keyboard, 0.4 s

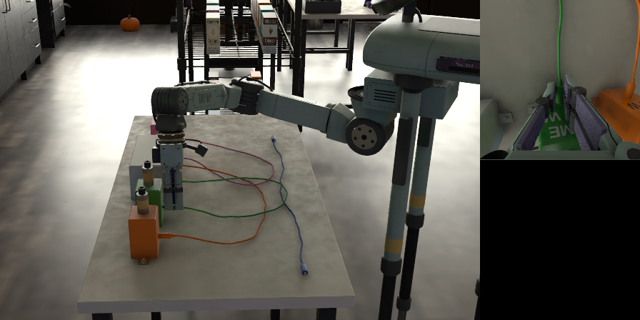R -158 741 1442, 2 98 -22, 7 -22 -97, 11. Base. Camera 793, 0 40 92, 100 0 0

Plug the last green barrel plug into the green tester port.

> z10
